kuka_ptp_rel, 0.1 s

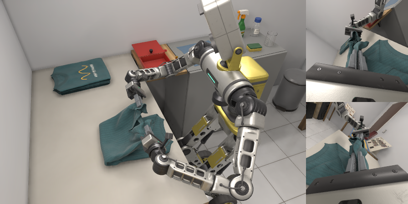R joints 27 36 -24 99 -62 68 -122, 434 -72 929, 0 99 -12, 57 10 81, 7. L joints 35 48 -40 100 -46 57 -131, 433 85 930, 2 -99 -12, -57 9 -81, 5. Torso joints 334. Base. Camera 585 779 1748, -18 -71 -68, -97 25 -1

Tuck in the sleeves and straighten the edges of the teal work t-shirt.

R: PTP_REL {A1 -0.84, A2 0.03, A3 -0.03, A4 0.52, A5 -0.85, A6 0.67, A7 -3.48}
R: GRIP(8.1)
L: PTP_REL {A1 -0.42, A2 -0.05, A3 -0.03, A4 0.13, A5 -1.15, A6 1.20, A7 -3.10}
L: GRIP(2.5)
